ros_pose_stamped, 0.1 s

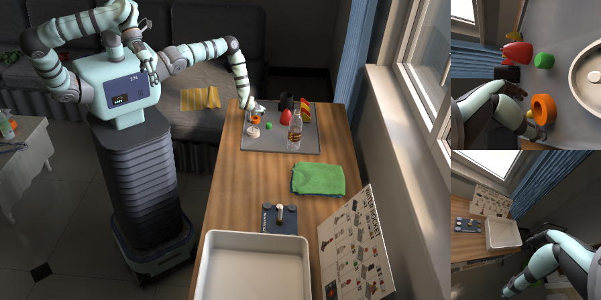R 405 -10 643, 0 0 -100, 100 0 0, 81, tips 13 -10 103, 18 89 104, 3 90 105. L 76 667 46, -53 8 -84, -15 -99 0, 70, tips 12 2 105, 18 -81 106, 4 -81 105. Base. Camera 1483 -381 1242, -66 40 -63, 53 85 -2
right_pose: {position: {x: 0.4053, y: -0.0104, z: 0.6432}, orientation: {x: -0.707, y: -0.707, z: 0.001, w: 0.000}}
right_gripper: {position: 0.0806}
right_thumb: {thumb_x: 0.0126, thumb_y: -0.0104, thumb_z: 0.1033}
right_index: {index_x: 0.0178, index_y: 0.0890, index_z: 0.1043}
right_middle: {middle_x: 0.0034, middle_y: 0.0896, middle_z: 0.1053}
left_pose: {position: {x: 0.0759, y: 0.6666, z: 0.0464}, orientation: {x: -0.958, y: 0.072, z: 0.278, w: 0.020}}
left_gripper: {position: 0.0698}
left_thumb: {thumb_x: 0.0124, thumb_y: 0.0018, thumb_z: 0.1047}
left_index: {index_x: 0.0178, index_y: -0.0807, index_z: 0.1056}
left_middle: {middle_x: 0.0035, middle_y: -0.0806, middle_z: 0.1053}
base: {forward: 0.0000, left: 0.0000, turn_left: 0.000}

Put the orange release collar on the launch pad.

right_pose: {position: {x: 0.4055, y: -0.0105, z: 0.6430}, orientation: {x: -0.707, y: -0.707, z: 0.001, w: 0.000}}
left_pose: {position: {x: 0.0766, y: 0.6672, z: 0.0339}, orientation: {x: -0.958, y: 0.072, z: 0.278, w: 0.020}}
left_gripper: {position: 0.0699}
left_thumb: {thumb_x: 0.0125, thumb_y: 0.0018, thumb_z: 0.1047}
left_index: {index_x: 0.0178, index_y: -0.0809, index_z: 0.1058}
left_middle: {middle_x: 0.0035, middle_y: -0.0811, middle_z: 0.1054}
